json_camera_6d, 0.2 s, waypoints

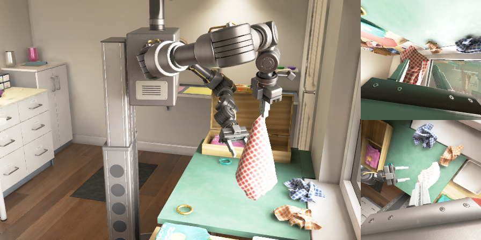R 291 -24 1252, 7 82 57, 43 49 -76, 2. L 249 133 1454, 26 73 -63, 95 -8 29, 61. Base. Camera 742, 1 -95 -31
{"right": {"position": [0.291, -0.024, 1.252], "rotation": [0.899, -0.301, 0.318, 0.432, 0.492, -0.755], "gripper": 0.002}, "left": {"position": [0.249, 0.133, 1.454], "rotation": [-0.157, 0.676, 0.720, 0.954, -0.085, 0.287], "gripper": 0.061}, "base": [0.000, 0.000, 0.000]}

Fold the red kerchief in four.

{"right": {"position": [0.291, -0.024, 1.252], "rotation": [0.899, -0.302, 0.318, 0.433, 0.492, -0.755], "gripper": 0.003}, "left": {"position": [0.249, 0.133, 1.454], "rotation": [-0.157, 0.676, 0.720, 0.954, -0.085, 0.287], "gripper": 0.061}, "base": [0.000, 0.000, 0.000]}
